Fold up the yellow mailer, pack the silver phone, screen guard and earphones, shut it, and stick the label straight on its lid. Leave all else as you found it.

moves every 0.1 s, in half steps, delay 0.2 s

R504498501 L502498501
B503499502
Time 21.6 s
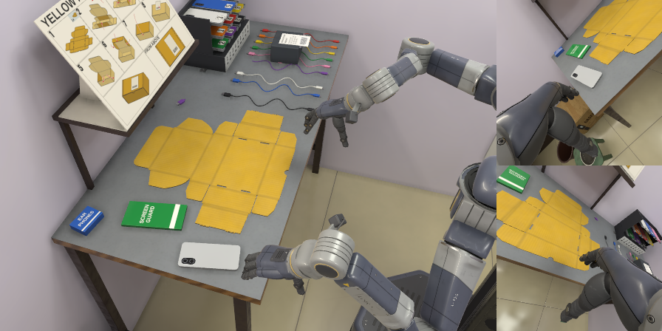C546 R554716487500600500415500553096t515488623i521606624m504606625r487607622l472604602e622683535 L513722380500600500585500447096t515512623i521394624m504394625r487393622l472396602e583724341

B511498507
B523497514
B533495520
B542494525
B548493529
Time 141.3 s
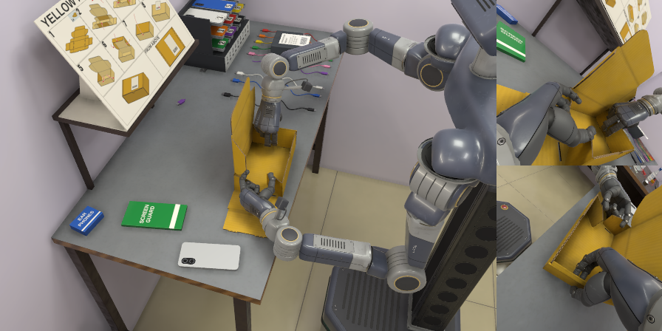C546 R519744517506597523475523406018t515530624i523563624m505563622r490544556l478542551e586685567 L506737468522508597598502478034t524485624i519416627m506456564r490457556l478458551e595750399

R500492500493500502500
hold
hold
hold
Ri500500499m500500499
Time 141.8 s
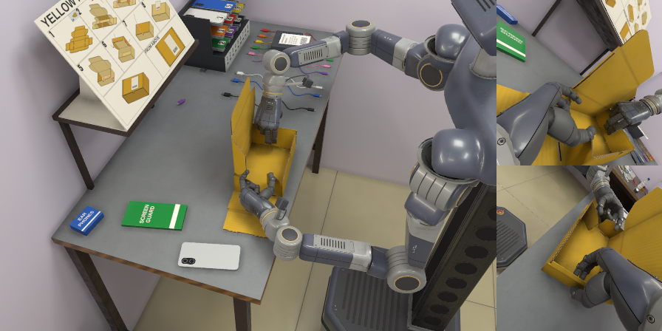C546 R518742516504599517475517405018t515530623i522563624m506563623r490544556l478542551e588687568 L506737469522508597598502478034t524485624i519416627m506456564r490457556l478458551e595750399

hold
R502500501t501501500
Ri501504502m500503503r500496510l501497508
Rt501505499i501501501m500501502r500497508l501497507
Rt501509498i501498500m500498500r500499503l500499503
Rt501508498m500497499r500500497l500500498
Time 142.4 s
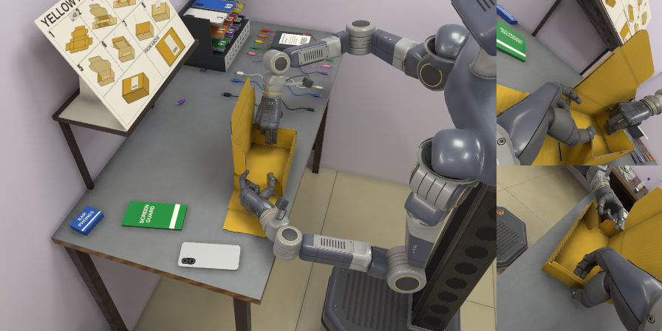C546 R519742517504599517475517405020t515530623i523566624m506565624r490541561l479540555e588687568 L506737468522508597598502478034t524485624i519416627m506456564r490457556l478458551e595750399

Rt501514496i499494499m500494498r500500497
Rt503524490i499489497m500489496r500500497l501501498
R499500498498500499500t503528487i498487496m500487495l501501498
Rt504529487i498487496m499487495r500501497l500501498
Ri498487496m499487495l500501498
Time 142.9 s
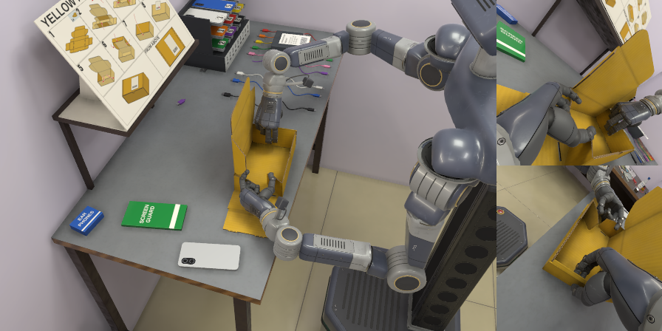C546 R519743517504598517475517405011t516536622i523562624m506562623r490541559l479540554e588687568 L506737469522508597598502478034t524485624i519416627m506456564r490457556l478458551e595750399

R500498494t503528487m499486494
Rr500501498l500501499
hold
R499500496498500501500
hold
R499500496496500501500
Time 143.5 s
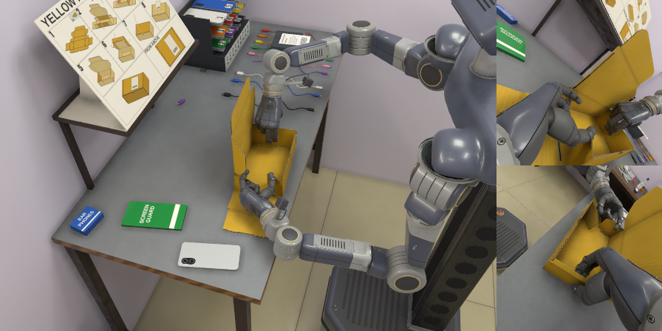C546 R519743517504599516475517405009t515537622i522560624m506561624r490542556l478542551e588687569 L506737469522508597598502478035t524486624i519416627m506456564r490457556l478458551e595750399

R499498498491500502500e507504504
R499498498488500505500
R501498498486500504500
R501498498484500504500
R500498500484500504500
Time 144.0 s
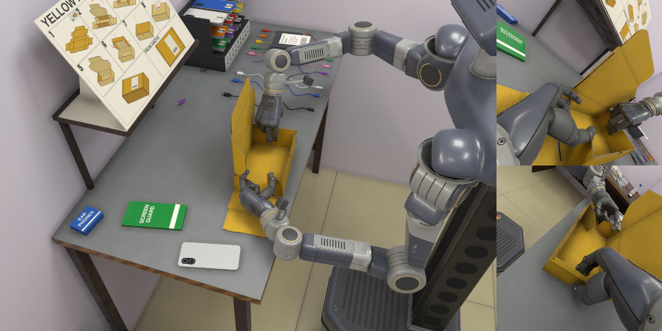C546 R519743518502600509474510404008t515537622i522560624m506561624r490542556l478542551e591689570 L506737469522508597598502478035t524485624i519416627m506456564r490457556l478458551e595750399

R500498500486500504500
R500498500486500504500
R500498500489500503500
hold
hold
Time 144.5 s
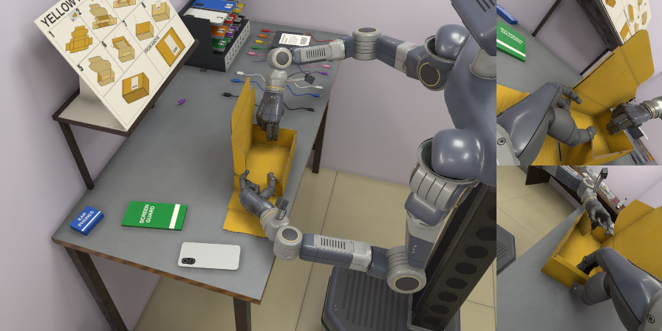C546 R519742518498600496475496403007t515538622i522560624m506560624r490543556l478542551e595695571 L506737469522508597598502478034t524485624i519416627m506456564r490457556l478458551e595750399

Rt503521491i499491496m500490495
R499498496502502499500t501507498i500497499m500497499
R498494493514502496500t500499500i500501500m500501500
R498492491523500494500t500498500i500502500m499502500e474456497
R498490491525500493500
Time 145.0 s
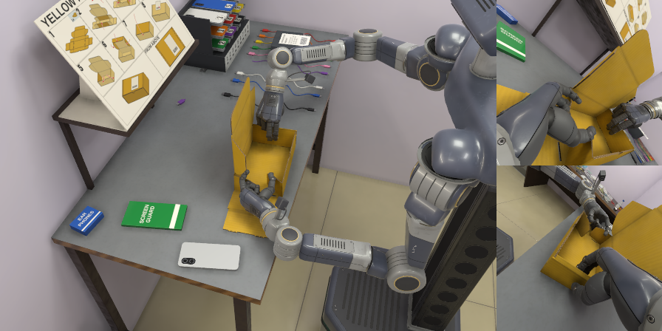C546 R519742518499600496474496404009t515536623i523561624m506561624r490543556l478542551e595695571 L506737469522508597598502478034t524485624i519416627m506456564r490457556l478458551e595750399

R498490493523500492500
R499494496516500496500t500502499
Rt500503499
R500500500m501499499
Rt500498501i501502501m501501500r500498510l501497508
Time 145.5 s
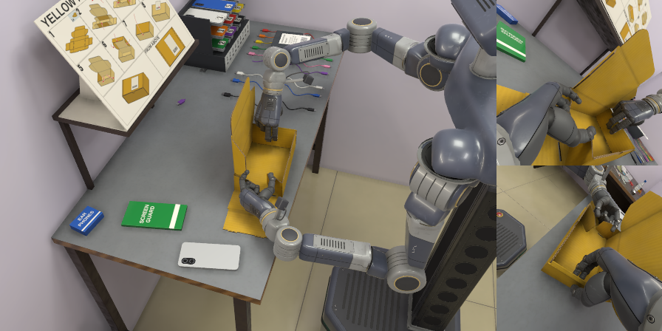C546 R519740517504599515474516405015t515533623i523563624m505563624r490543556l478542551e589686569 L506737468522508597598502478034t524485624i519416627m506456564r490457556l478458551e595750399

Rt501503500i501500500m500498500r500498509
Rt502515496i500493498m500493498r500499505l500499504
Rt503527489i498487496m499487495r499501498l500501498
Rt504531486i498486495m499485493r500500497
Rt503530486i498486495m499485493r500500497l501501498
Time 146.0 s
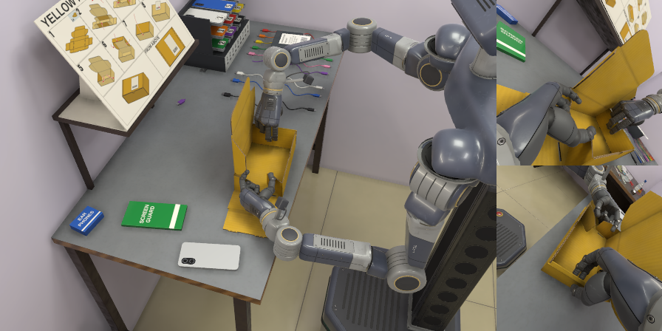C546 R519740517504599515474516405012t516535623i523562624m506562624r490541564l479539558e589686569 L506737469522508597598502478034t524485624i519416627m506456564r490457556l478458551e595750399

Rr500500497l501501498
R499500496m500485493l500501498
Rr500501497l500500498
Rl500500498
hold
